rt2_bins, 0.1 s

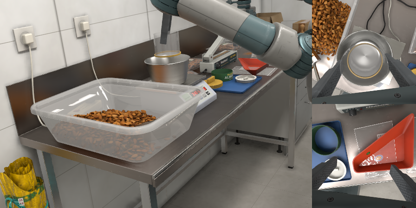R 662 -231 169, 0 0 -100, 0 -100 0, 128. L 594 338 288, 15 15 -98, 70 -71 0, 99. Base. Camera -496 1209 508, 76 -56 -33, -61 -78 -10

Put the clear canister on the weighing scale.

0 128 128 128 128 128 128 0 129 129 117 128 128 128 78 128 128 128
